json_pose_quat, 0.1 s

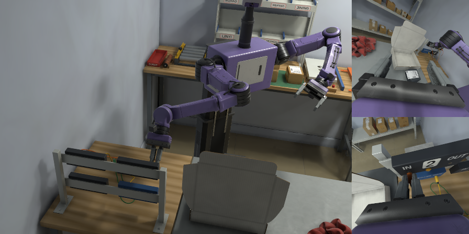R 373 -685 245, 49 -48 -72, -70 -71 0, 13. L 459 55 397, 31 -92 -25, -87 -38 32, 94. Base. Camera 1415 -1247 1222, -72 45 -53, 51 86 4
{"right": {"position": [0.373, -0.685, 0.245], "rotation": [0.140, 0.859, -0.352, 0.344], "gripper": 0.013}, "left": {"position": [0.459, 0.055, 0.397], "rotation": [0.434, 0.710, -0.348, 0.433], "gripper": 0.094}, "base": [0.000, 0.000, 0.000]}

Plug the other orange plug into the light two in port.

{"right": {"position": [0.381, -0.693, 0.244], "rotation": [0.142, 0.857, -0.352, 0.348], "gripper": 0.000}, "left": {"position": [0.460, 0.053, 0.397], "rotation": [0.434, 0.710, -0.348, 0.432]}}
